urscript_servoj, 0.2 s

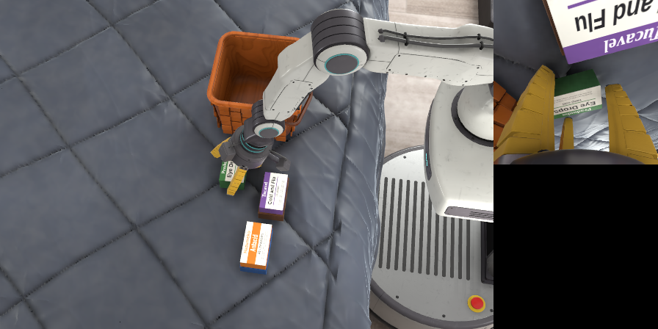R joints -10 68 92 0 9, 582 97 661, 33 6 -94, -3 100 5, 85. Torso joints 439. Camera 400 736 1994, 10 -44 -89, -99 -16 -4
servoj([-0.1818, 1.1910, 1.6095, -0.0040, 0.1653])
rq_move(39)
set_torso([0.439])

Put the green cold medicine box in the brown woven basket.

servoj([-0.1827, 1.1879, 1.6221, -0.0212, 0.1650])
rq_move(135)
